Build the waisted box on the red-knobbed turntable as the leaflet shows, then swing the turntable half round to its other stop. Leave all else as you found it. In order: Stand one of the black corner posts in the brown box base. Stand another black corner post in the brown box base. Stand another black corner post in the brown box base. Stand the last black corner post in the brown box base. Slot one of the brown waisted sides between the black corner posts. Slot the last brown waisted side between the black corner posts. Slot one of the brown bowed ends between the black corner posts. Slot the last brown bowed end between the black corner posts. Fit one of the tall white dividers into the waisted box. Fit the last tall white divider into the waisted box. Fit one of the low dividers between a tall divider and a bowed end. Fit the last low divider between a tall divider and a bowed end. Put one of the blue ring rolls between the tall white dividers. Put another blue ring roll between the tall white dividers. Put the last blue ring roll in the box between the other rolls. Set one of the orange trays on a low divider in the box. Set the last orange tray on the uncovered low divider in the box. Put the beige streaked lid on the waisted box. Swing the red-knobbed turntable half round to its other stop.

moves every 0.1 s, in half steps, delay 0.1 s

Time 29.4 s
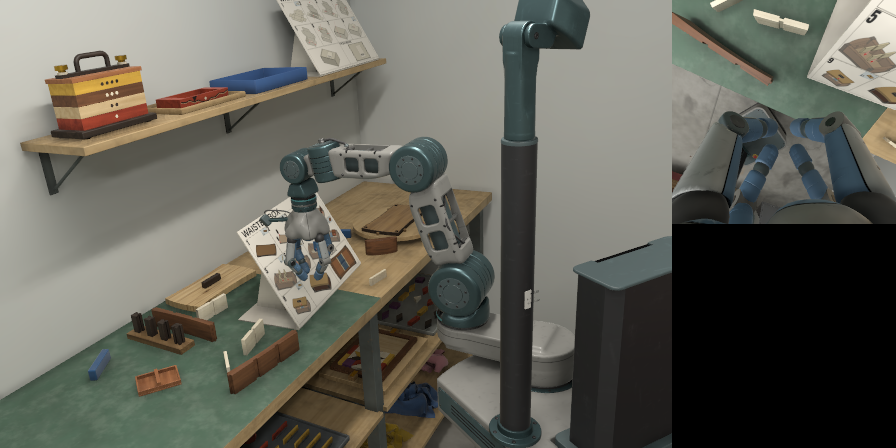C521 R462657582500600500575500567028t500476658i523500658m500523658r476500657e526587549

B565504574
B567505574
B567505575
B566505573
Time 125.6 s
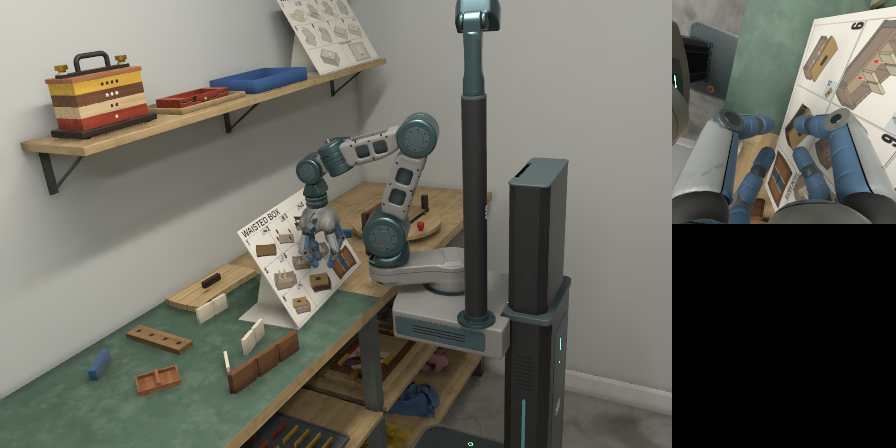C521 R472672627502600504436498577039t500471658i529500658m500529658r471500658e539586612

R437498386496452500500
R436500387496452500500
R434500388496452500500
R432500389496452500500
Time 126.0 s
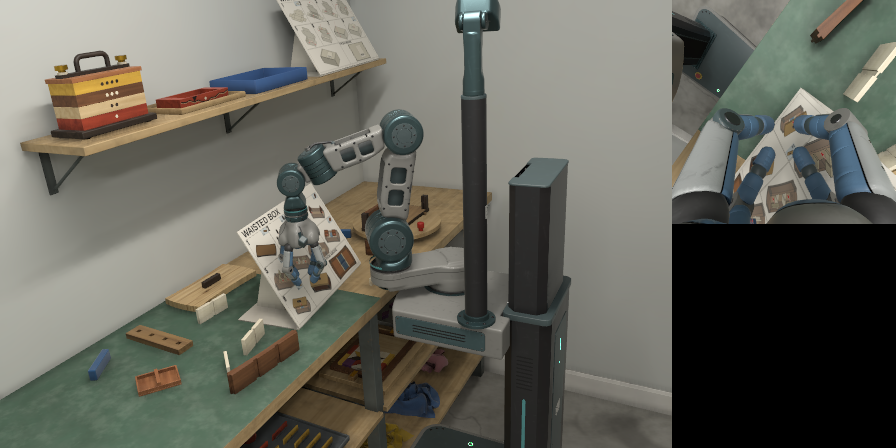C521 R459672603501600503414500550039t500471658i529500658m500529658r471500658e526583609

R431500390497450502500
R433504391497450502500
R435510390497452502500
R439520397497456502500
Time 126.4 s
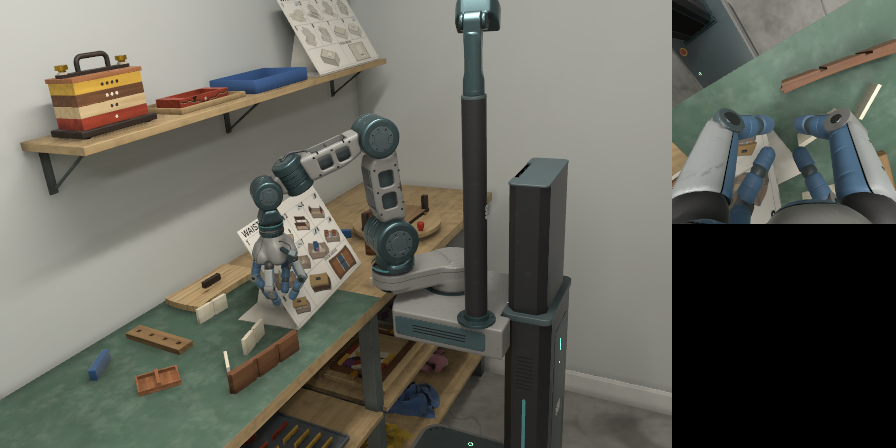C521 R445672580501600501401500517039t500471658i529500658m500529658r471500658e509584601

R446528408498460501500
R461530428498468501500
R473528451497478502500
R483520473497488502500
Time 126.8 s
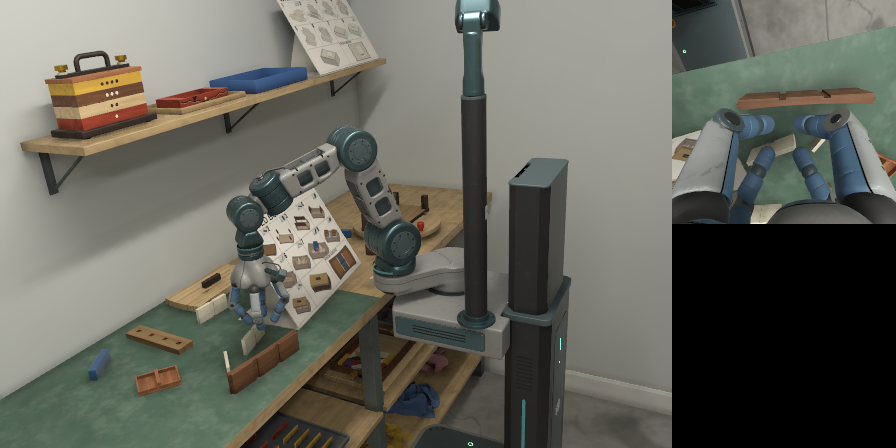C521 R437678565501600501400501493039t500471658i529500658m500529658r471500658e498588593

R494508490
hold
hold
hold
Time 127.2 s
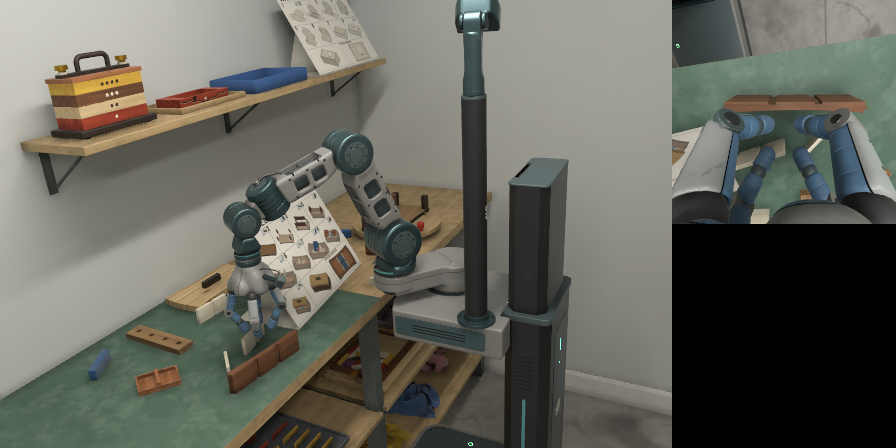C521 R436679563500600500400500491039t500471658i529500658m500529658r471500658e497588592

hold
R499502498
R503510486
R509522473
R515536463
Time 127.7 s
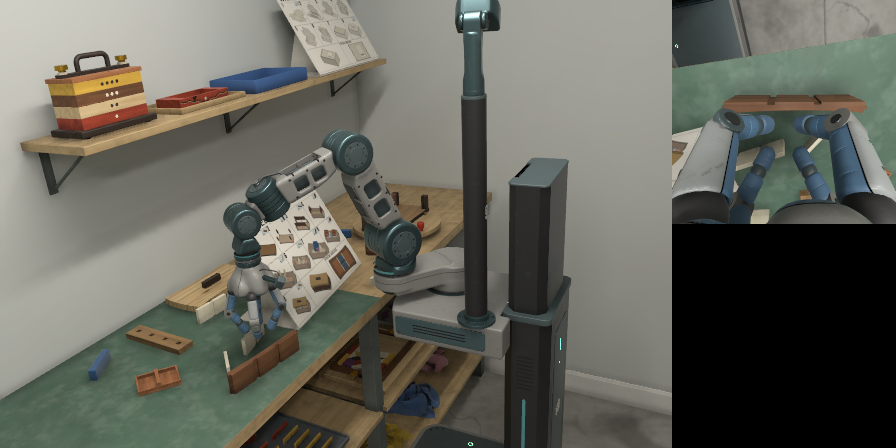C521 R436681561500600500400500491039t500471658i529500658m500529658r471500658e496589590

R513544464
R508544479
R505538492
R500532500
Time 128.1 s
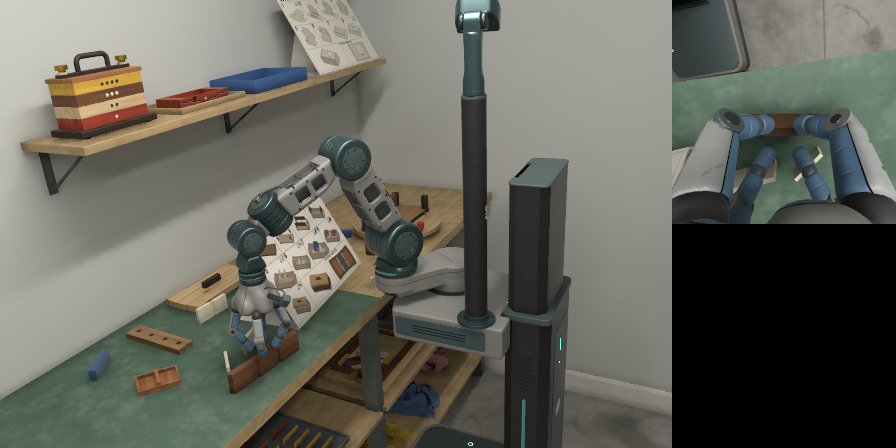C521 R438690555500600500400500491039t500471658i529500658m500529658r471500658e494591586

R500528500t500506500i494500500m500495500r506500500
R500518500
Rt500506500i494500500m500494500r506500500
Rt500506500i494500500m500494500r506500500
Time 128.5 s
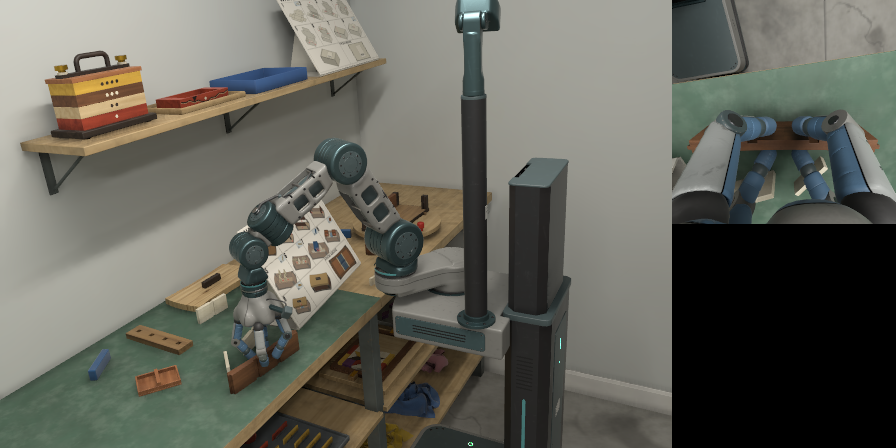C521 R438695555500600500400500491030t500476658i525500658m500525658r475500658e492592585

Rt500506500i494500500m500494500r506500500
Ri494500500m500494500r506500500
Rt500507496i490500495m500491495r510500495
Rt500519489i473500484m500474484r527500484
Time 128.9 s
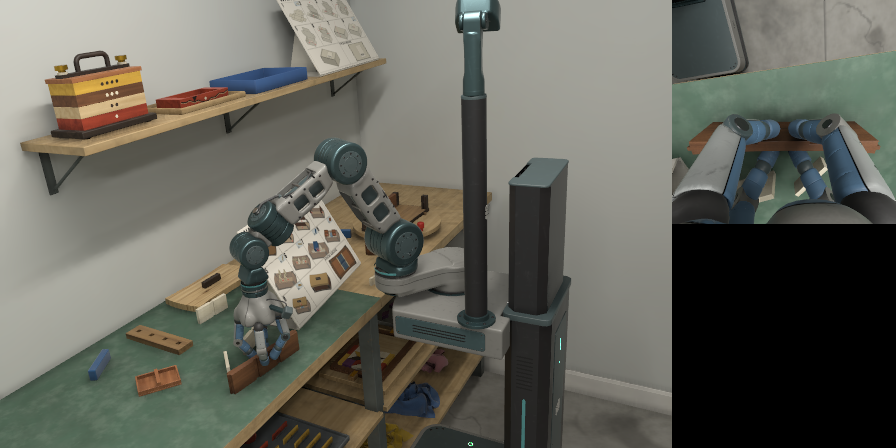C521 R438695555500600500400500491021t500480658i520500659m500521658r479500659e492592585

Rt500528481i460500469m500460470r541500469
Rt500530480i458500466m500457466r543500465
Ri459500467m500458467
R500492500t500528481r542500466
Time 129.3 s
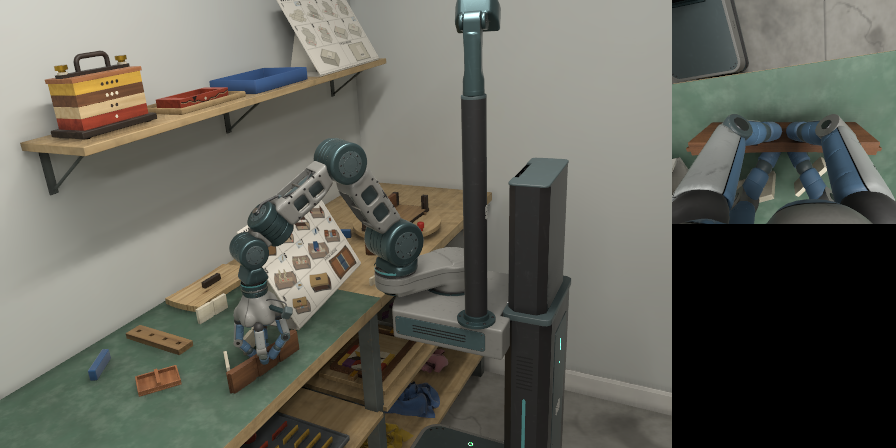C521 R438695555500600500400500491017t500483656i517500657m500518657r482500657e492592585

R501480502
R503452505500502500500
R506426510500504500500
R509402518500508500500
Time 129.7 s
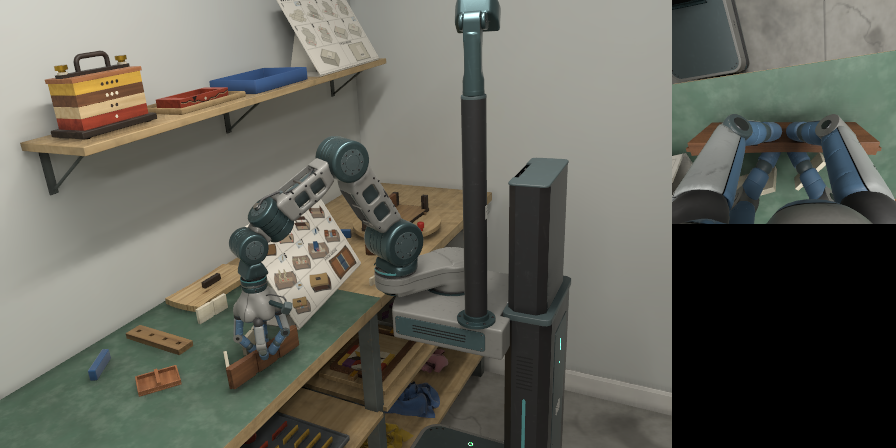C521 R439688556500600500400500492017t500483656i517500657m500518657r482500657e496589588

R512386523500510500500
R514380527502512499500
R517382532502514499500
R525392545502520499500
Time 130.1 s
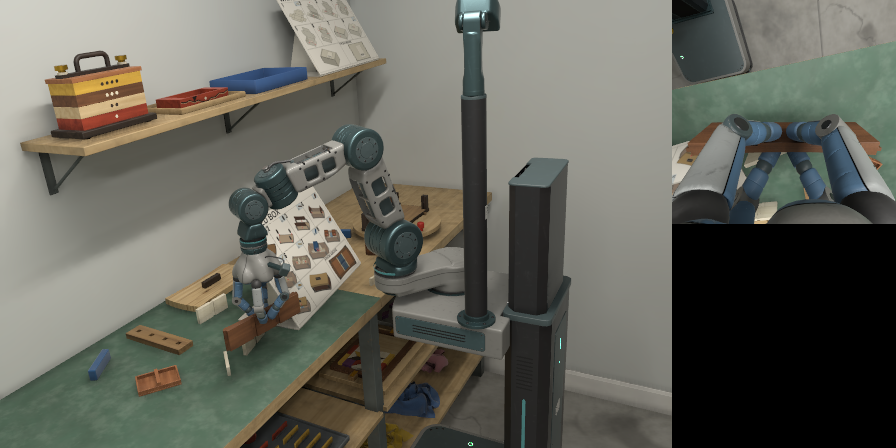C521 R441664561500600500400500500017t500483656i517500657m500518657r482500657e506585594

R535408565499528498500
R548436586499536498500
R555466602502542499500
R558486607502546499500
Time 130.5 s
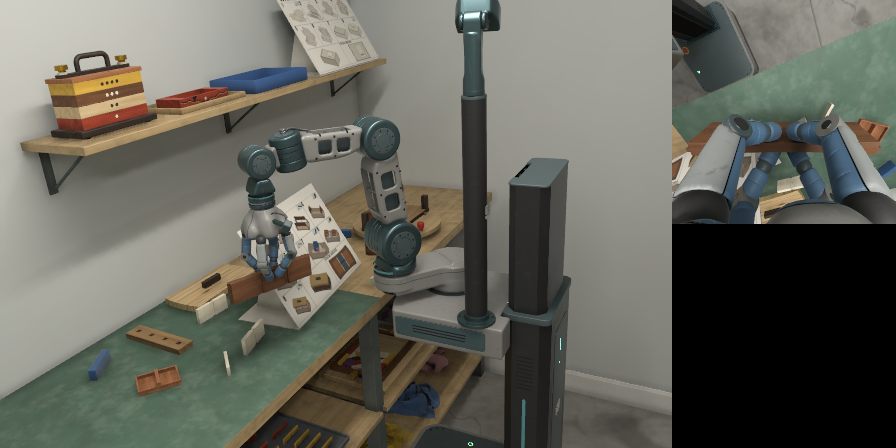C521 R451647578499600500403499525017t500483656i517500657m500518657r482500657e519583604

R559496609501548497500
R561500611501548497500
R561500611502548499500e574516518
R561500611502548499500
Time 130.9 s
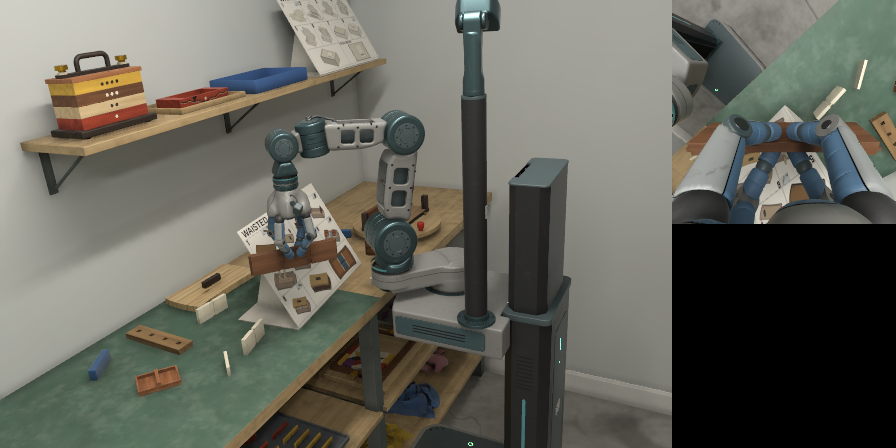C521 R462647598500600500415500553017t500483656i517500657m500518657r482500657e536585610

R561500611502548499500
R559502612499548498500
R561504611499546498500
R558504610499546498500e516512469
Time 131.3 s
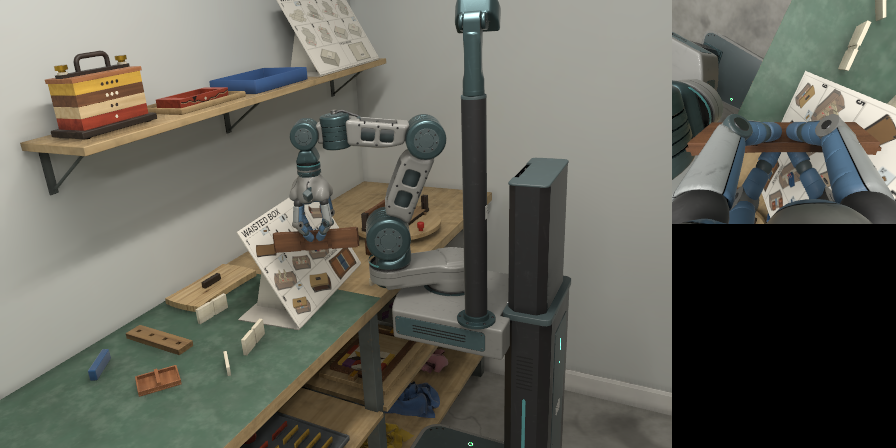C521 R477646624499600500441500581017t500483656i517500657m500518657r482500657e548590611

R558504610499548498500e491502447
R566512605500546496500e473498448
R572520606499542494500e465496465
R575524607498538492500e461496486
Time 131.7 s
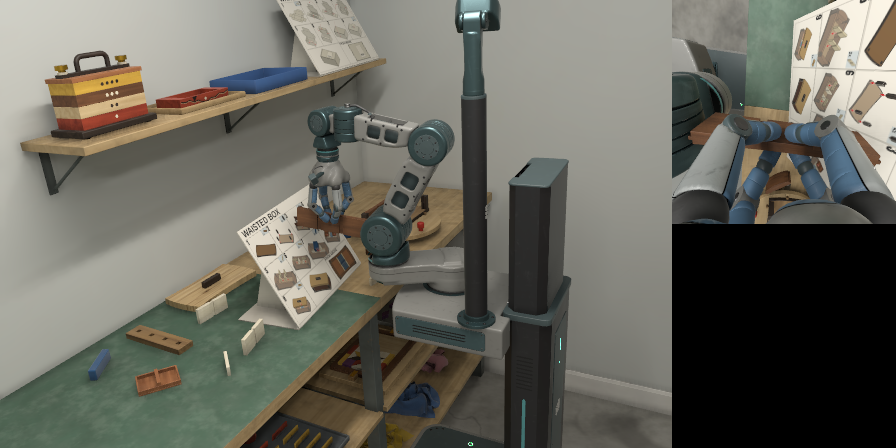C521 R487643648496600502478498598022t500481657i514500655m500522658r483500656e546591605

R574524605495534491500e461494510
R574526602495530491500e470494528
R571526602496530493500e486494546
R569522601497532495500e500494561
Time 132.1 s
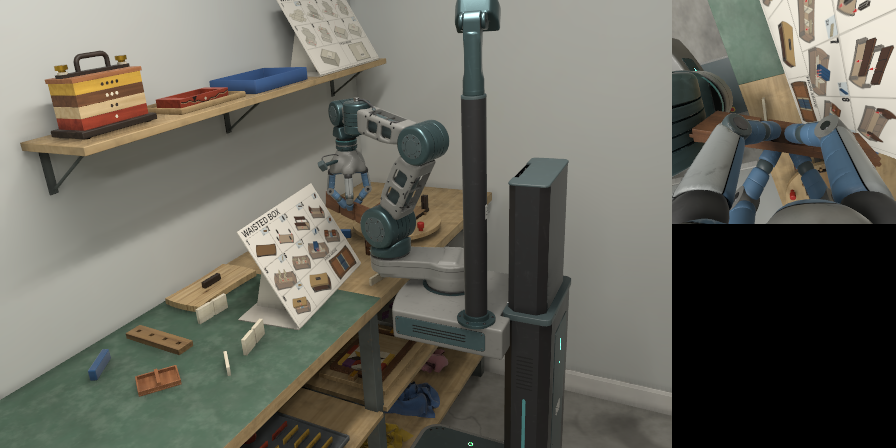C521 R499644668498600502508499600021t500482656i515500655m500522657r483500656e542591612

R566518605498536497500e497488565
R561510611499540498500e481480565
R559506612500544500500e472476569
R559502612500544500500
